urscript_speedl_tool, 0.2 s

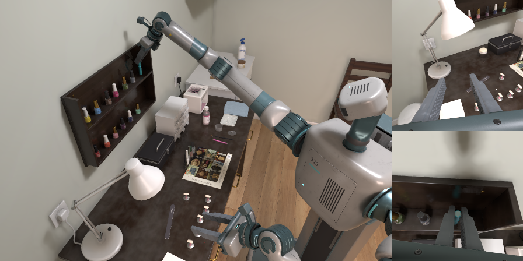R -290 566 1295, -54 80 26, 43 0 90, 12. L 17 761 495, -71 48 51, 58 -1 81, 51. Camera 1094, 0 62 79, 100 0 0

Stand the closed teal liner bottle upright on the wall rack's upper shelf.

speedl(in_tool([-0.016, 0.002, 0.024, 0.00, 0.00, 0.00]), a=5) # right
rq_move(241) # right
speedl(in_tool([0.000, 0.000, 0.000, 0.00, 0.00, 0.00]), a=5) # left
rq_move(153) # left
